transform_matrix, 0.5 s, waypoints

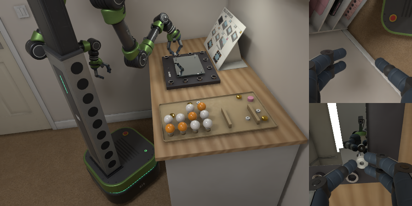R 552 -103 894, -1 -1 -100, -80 60 0, 10, tips 0 -14 146, 12 14 146, -12 13 146. L 164 220 790, 39 0 -92, -92 0 -39, 46, tips 0 32 145, 12 -31 147, -12 -30 147. Base. Camera -439 -1171 1594, 46 65 -61, 75 -65 -12
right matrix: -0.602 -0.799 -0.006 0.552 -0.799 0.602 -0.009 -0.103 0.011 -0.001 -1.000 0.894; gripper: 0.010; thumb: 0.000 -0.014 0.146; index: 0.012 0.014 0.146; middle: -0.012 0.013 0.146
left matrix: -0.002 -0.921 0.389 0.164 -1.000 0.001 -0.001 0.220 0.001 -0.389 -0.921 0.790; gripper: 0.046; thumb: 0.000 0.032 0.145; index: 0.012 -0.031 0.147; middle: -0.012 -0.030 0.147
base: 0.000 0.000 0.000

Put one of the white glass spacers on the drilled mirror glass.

right matrix: -0.599 -0.801 -0.004 0.555 -0.801 0.599 -0.005 -0.103 0.006 0.000 -1.000 0.889; gripper: 0.000; thumb: 0.000 -0.011 0.144; index: 0.012 0.012 0.146; middle: -0.012 0.010 0.146
left matrix: -0.002 -0.921 0.390 0.164 -1.000 0.002 0.000 0.220 -0.001 -0.390 -0.921 0.790; thumb: 0.000 0.033 0.146; middle: -0.012 -0.031 0.146
base: 0.001 0.000 0.000
